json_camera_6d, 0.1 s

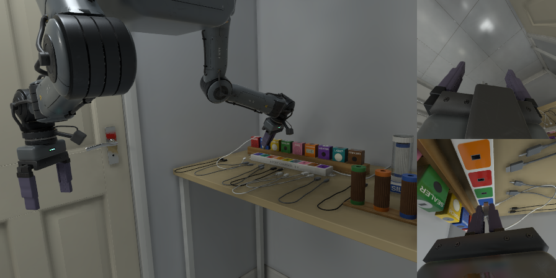R 265 18 1391, -27 78 56, -75 20 -63, 15. L -365 129 694, 6 98 18, 24 -19 95, 94. Base. Camera 375, -6 -98 -18
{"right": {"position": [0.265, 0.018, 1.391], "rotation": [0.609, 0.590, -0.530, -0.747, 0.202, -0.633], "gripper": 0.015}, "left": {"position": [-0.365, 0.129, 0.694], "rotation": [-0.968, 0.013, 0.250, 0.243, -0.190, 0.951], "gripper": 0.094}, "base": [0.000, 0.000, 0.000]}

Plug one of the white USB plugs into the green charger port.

{"right": {"position": [0.273, 0.038, 1.392], "rotation": [0.551, 0.652, -0.522, -0.773, 0.163, -0.613], "gripper": 0.000}, "left": {"position": [-0.365, 0.129, 0.694], "rotation": [-0.968, 0.013, 0.250, 0.244, -0.189, 0.951], "gripper": 0.094}, "base": [0.000, 0.000, 0.000]}
